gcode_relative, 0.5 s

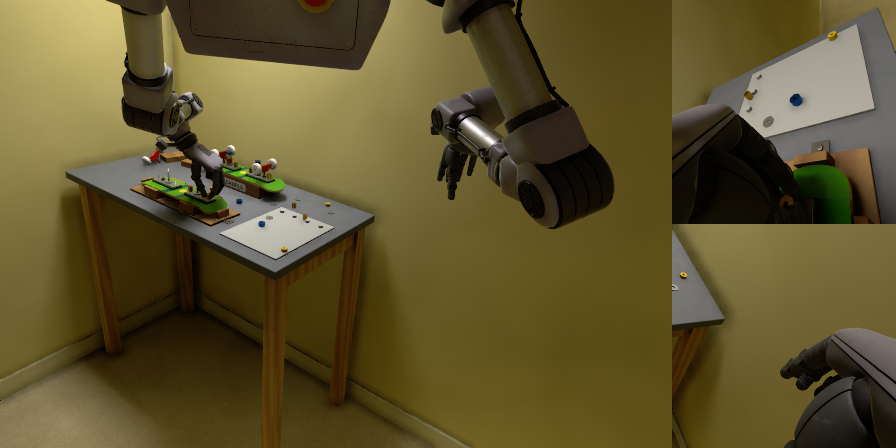R 307 -329 1006, 0 0 -100, 100 0 0, 96, tips 15 -12 123, 26 105 124, 5 106 125, -16 106 122, -40 102 103. L 483 297 845, 1 0 -100, 2 100 0, 5, tips 16 -38 124, 21 -57 125, 5 -58 125, -11 -40 60, -27 -38 55. Base. Camera -693 -130 1348, 90 4 -43, 9 -99 8

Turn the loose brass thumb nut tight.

T2 G91 G1 X-0.2 Y0.2 Z1.0 A-0.2 B-0.2 C-2.3 S0.0
T2 M100 (thumb) -0.8 8.2 3.8
T2 M100 (index) 1.0 -4.9 2.1
T2 M100 (middle) 0.0 -3.0 1.8
T2 M100 (ring) -0.1 -1.5 -3.9
T2 M100 (little) -0.1 -1.3 -2.8
